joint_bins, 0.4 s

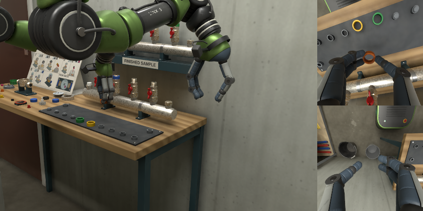R joints 9 -12 120 -39 -95 -111, 378 -334 195, 0 0 -100, -8 100 0, 37, tips 0 -28 146, 12 27 147, -12 27 147. L joints -24 -1 91 -40 -91 -87, 445 135 85, 0 0 -100, 36 93 0, 22, tips 0 19 145, 12 -20 146, -12 -20 146. Torso joints 790. Base. Camera -298 -688 375, 77 58 -28, 61 -79 3

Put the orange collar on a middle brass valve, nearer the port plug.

128 128 128 128 128 128 75 128 128 128 128 128 128 128 128 128 134 163 118 127 112 108 14 128 128 128 128 128 128 128 128 128 128 128 128 128
